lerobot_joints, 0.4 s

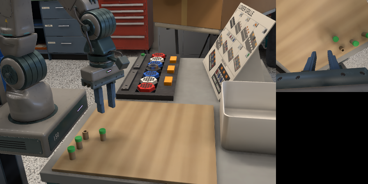R joints 15 2 -5 132 1 46 10, 369 -111 916, 0 0 -100, -50 -86 0, 30. Torso joints 425. Camera 624 -800 1276, -21 89 -41, 98 21 -5
{"j1.pos": 14.7, "j2.pos": 2.0, "j3.pos": -5.3, "j4.pos": 131.8, "j5.pos": 0.6, "j6.pos": 46.4, "j7.pos": 9.8, "grip.pos": 27, "t1.pos": 425.4}

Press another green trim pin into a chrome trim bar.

{"j1.pos": 19.3, "j2.pos": 6.8, "j3.pos": -9.0, "j4.pos": 129.3, "j5.pos": 1.5, "j6.pos": 43.8, "j7.pos": 0.9, "grip.pos": 27, "t1.pos": 425.4}
